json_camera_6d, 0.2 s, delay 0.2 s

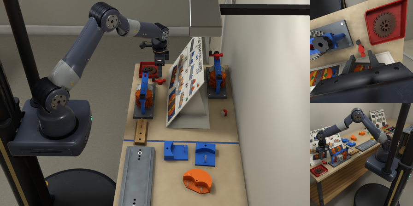R 24 -155 1894, 2 75 66, 2 -66 75, 40. Base. Camera 2022, -2 -75 -67
{"arm": {"position": [0.024, -0.155, 1.894], "rotation": [-1.000, -0.001, 0.029, 0.022, -0.664, 0.748], "gripper": 0.040}, "base": [0.000, 0.000, 0.000]}

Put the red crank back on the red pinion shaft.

{"arm": {"position": [0.025, -0.144, 1.903], "rotation": [-0.999, -0.001, 0.033, 0.025, -0.666, 0.746], "gripper": 0.040}, "base": [0.000, 0.000, 0.000]}
